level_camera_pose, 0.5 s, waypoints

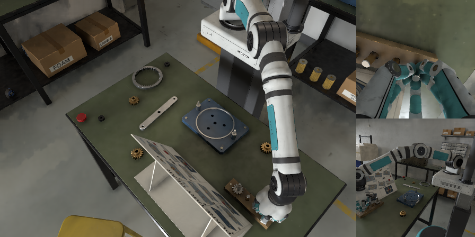R 265 929 283, 0 100 0, 9 0 -100, 6, tips 0 -11 147, 11 -4 147, 7 9 147, -7 9 147, -10 -3 146. Base. Camera 1839, -3 81 59, 100 3 0
R566732321500600500509500400006t500500500i500500500m500500500r500500500l500500500 B500500500

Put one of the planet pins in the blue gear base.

R562718332500600500509500400002t500516491i479507486m487481485r513482486l520507486
